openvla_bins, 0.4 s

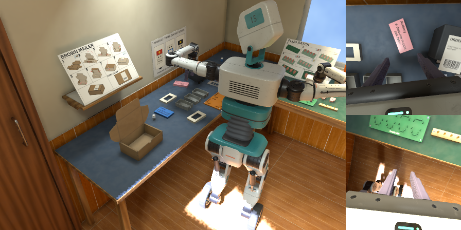R 893 -111 1862, -2 65 76, 85 41 -33, 42. L 129 -307 2246, -9 76 65, 53 -51 67, 86. Base. Camera 1167, -4 -81 -58

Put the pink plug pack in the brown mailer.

128 128 128 128 128 128 83 89 116 155 131 95 115 172 128 128 128
